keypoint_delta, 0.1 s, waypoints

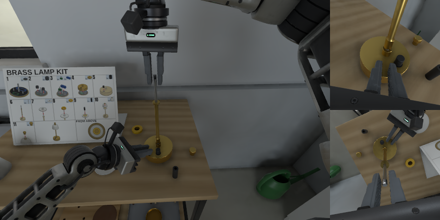R -27 150 343, 0 100 0, -100 0 9, 16. L -63 400 312, 67 51 55, 63 0 -77, 12. Base. Head -24 36. Camera 1248, 0 59 81, 100 0 0

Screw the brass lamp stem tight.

R500513502500499498500500499 L499508500499503498499503498 B500500500 E500504
